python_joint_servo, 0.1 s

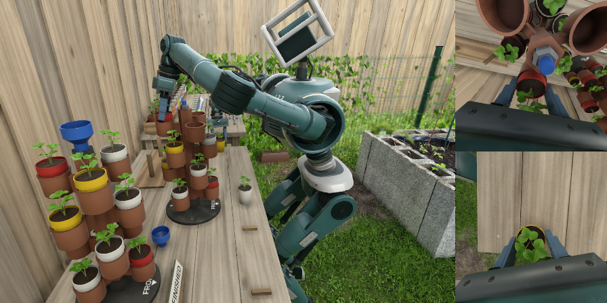R joints 76 91 -93 109 -77 73 -91, 328 -401 66, -8 29 -95, 97 26 0, 55. L joints 118 28 -89 84 -79 98 -123, 512 117 376, 26 0 -97, 1 100 0, 55. Torso joints 299. Base. Camera 341 955 611, -4 -91 -41, -100 5 -2
right.servo_j([1.322, 1.583, -1.616, 1.910, -1.347, 1.281, -1.580])
right.gripper.move(0.055)
left.servo_j([2.054, 0.484, -1.546, 1.471, -1.386, 1.719, -2.147])
left.gripper.move(0.055)
torso.move(0.299)
base.move(0.000, 0.000, 0.000)

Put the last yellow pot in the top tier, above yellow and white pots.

right.gripper.move(0.053)
left.gripper.move(0.052)
